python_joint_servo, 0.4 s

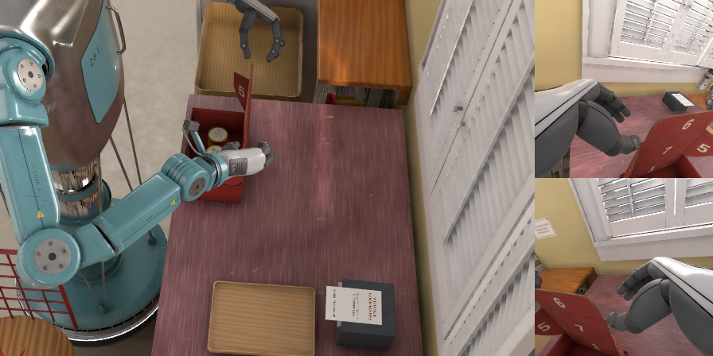R joints 37 58 -53 120 52 -29 74, 445 -110 1020, -3 81 -59, 100 3 -1, 34, tips 15 23 124, 21 72 126, 4 71 125. L joints 9 48 -16 122 63 -44 51, 437 158 1020, 2 -81 -59, -100 -2 0, 34, tips 15 -22 124, 21 -71 126, 4 -71 126. Torso joints 380. Base. Camera 513 -1057 2224, -1 59 -81, 99 11 6
right.servo_j([0.639, 1.015, -0.930, 2.101, 0.912, -0.506, 1.299])
right.gripper.move(0.034)
right.move_thumb(0.015, 0.023, 0.124)
right.move_index(0.021, 0.072, 0.126)
right.move_middle(0.004, 0.071, 0.125)
left.servo_j([0.152, 0.839, -0.281, 2.131, 1.100, -0.763, 0.889])
left.gripper.move(0.034)
left.move_thumb(0.015, -0.022, 0.124)
left.move_index(0.021, -0.071, 0.126)
left.move_middle(0.004, -0.071, 0.126)
torso.move(0.380)
base.move(0.000, 0.000, 0.000)

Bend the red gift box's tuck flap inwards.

right.servo_j([0.640, 1.013, -0.933, 2.083, 0.936, -0.473, 1.282])
right.move_thumb(0.015, 0.022, 0.124)
right.move_index(0.021, 0.072, 0.125)
left.servo_j([0.154, 0.832, -0.281, 2.120, 1.118, -0.750, 0.876])
left.gripper.move(0.035)
left.move_middle(0.004, -0.071, 0.125)
